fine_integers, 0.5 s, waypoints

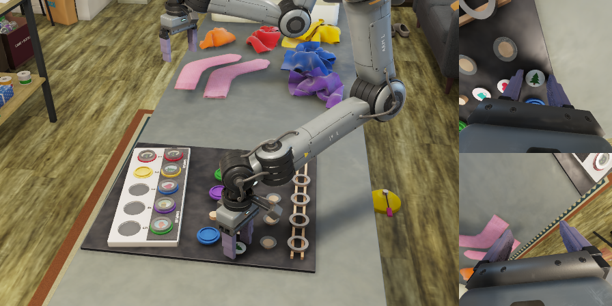R 490 -188 238, 0 0 -100, 57 82 0, 94. L 233 401 29, 0 0 -100, 50 87 0, 49. Base. Camera 120 1257 859, 13 -82 -56, -99 -15 -1
49034,-18818,23750,-9454,-29950,10,9400,23333,40130,2945,-8065,-30325,14,4889,0,0,0

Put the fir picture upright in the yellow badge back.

49034,-18817,23752,-9455,-29950,10,9400,23348,40122,2957,-8103,-30318,13,3789,2,9,0
